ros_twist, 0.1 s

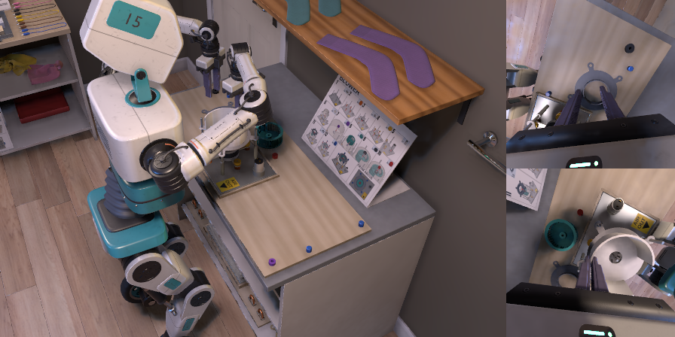R 438 107 973, 0 0 -100, -96 -28 0, 4. L 426 330 946, 0 0 -100, 85 53 0, 45. Base. Camera -227 -1247 2142, 34 64 -69, 89 -46 0

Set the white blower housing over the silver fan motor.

right_twist: {linear: {x: 0.000, y: -0.002, z: -0.025}, angular: {x: 0.00, y: 0.00, z: 0.00}}
right_gripper: {position: 0.000}
left_twist: {linear: {x: 0.000, y: 0.000, z: 0.000}, angular: {x: 0.00, y: 0.00, z: 0.00}}
left_gripper: {position: 0.045}
cmd_vel: {linear: {x: 0.000, y: 0.000}, angular: {z: 0.00}}
